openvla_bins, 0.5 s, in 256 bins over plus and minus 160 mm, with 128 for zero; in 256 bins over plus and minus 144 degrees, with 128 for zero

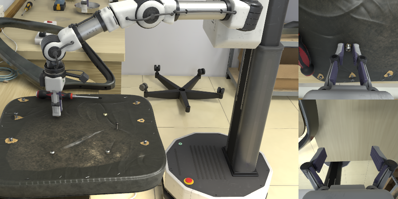R -302 -425 1818, -5 87 49, -6 -49 87, 96. L -306 33 1283, -6 87 49, 3 49 -87, 20. Camera 767, 5 -87 -49

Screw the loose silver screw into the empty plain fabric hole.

128 128 128 128 128 128 255 128 127 128 125 177 155 21
